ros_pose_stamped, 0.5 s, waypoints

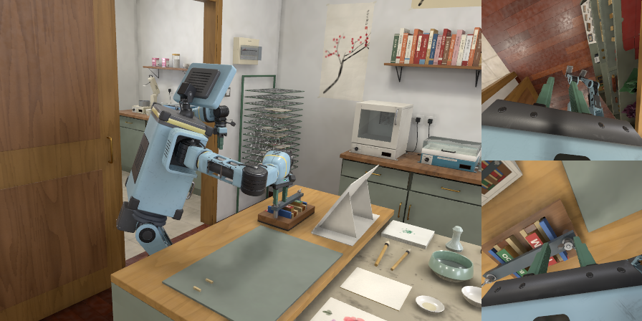R 457 -306 124, 0 0 -100, -93 -36 0, 46. L 342 307 240, 0 0 -100, 1 -100 0, 30. Base. Camera -266 -1772 742, 32 91 -26, 94 -33 4
right_pose: {position: {x: 0.4572, y: -0.3058, z: 0.1240}, orientation: {x: -0.823, y: 0.568, z: 0.000, w: 0.002}}
right_gripper: {position: 0.0458}
left_pose: {position: {x: 0.3423, y: 0.3066, z: 0.2404}, orientation: {x: -1.000, y: -0.004, z: 0.001, w: 0.001}}
left_gripper: {position: 0.0300}
base: {forward: 0.0000, left: 0.0000, turn_left: 0.000}

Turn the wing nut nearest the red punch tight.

right_pose: {position: {x: 0.4643, y: -0.2647, z: 0.1238}, orientation: {x: -0.888, y: 0.459, z: 0.001, w: -0.001}}
right_gripper: {position: 0.0460}
left_pose: {position: {x: 0.3419, y: 0.3069, z: 0.2404}, orientation: {x: -1.000, y: -0.004, z: 0.001, w: 0.001}}
